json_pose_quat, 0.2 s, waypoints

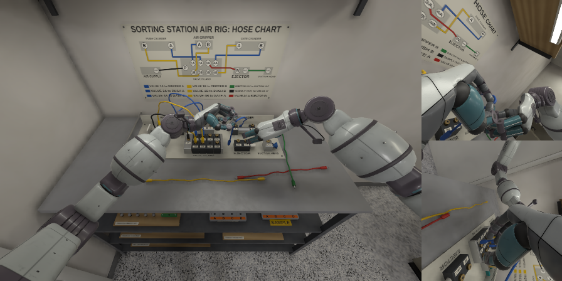R 627 -181 179, 55 32 -77, -41 91 9, 29, tips 21 33 153, 34 82 155, 9 83 154. L 638 -102 246, -33 -92 -20, -90 37 -21, 0, tips 24 -48 134, 28 -66 136, 9 -56 79. Base. Head 0 45. Camera 117 0 666, 71 0 -71, 0 -100 0
{"right": {"position": [0.627, -0.181, 0.179], "rotation": [0.321, -0.181, 0.923, 0.112], "gripper": 0.029, "thumb": [0.021, 0.033, 0.153], "index": [0.034, 0.082, 0.155], "middle": [0.009, 0.083, 0.154]}, "left": {"position": [0.638, -0.102, 0.246], "rotation": [0.476, 0.375, -0.678, 0.417], "gripper": 0.000, "thumb": [0.024, -0.048, 0.134], "index": [0.028, -0.066, 0.136], "middle": [0.009, -0.056, 0.079]}, "base": [0.000, 0.000, 0.000], "head": [-0.001, 0.785]}

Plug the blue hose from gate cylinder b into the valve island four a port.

{"right": {"position": [0.625, -0.170, 0.174], "rotation": [0.330, -0.181, 0.920, 0.114], "gripper": 0.032, "thumb": [0.021, 0.030, 0.153], "index": [0.034, 0.085, 0.155], "middle": [0.009, 0.086, 0.154]}, "left": {"rotation": [0.477, 0.374, -0.678, 0.417], "thumb": [0.028, -0.071, 0.120], "index": [0.033, -0.044, 0.120], "middle": [0.009, -0.055, 0.079]}}
